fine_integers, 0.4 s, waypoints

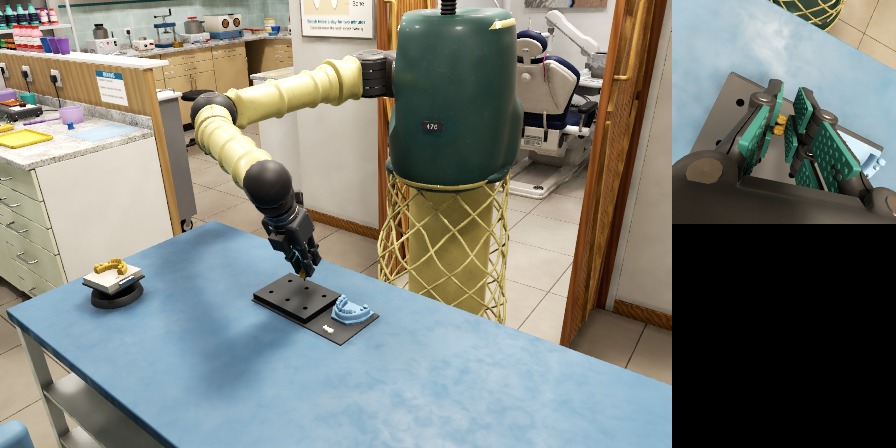R 757 -129 78, -43 6 -90, 13 99 1, 14. Camera 1625 325 611, -83 -37 -42, -39 92 -4
75661,-12867,7787,-1744,-26842,-495,1369

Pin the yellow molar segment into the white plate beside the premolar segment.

78031,-19566,13102,4839,-26501,1072,988
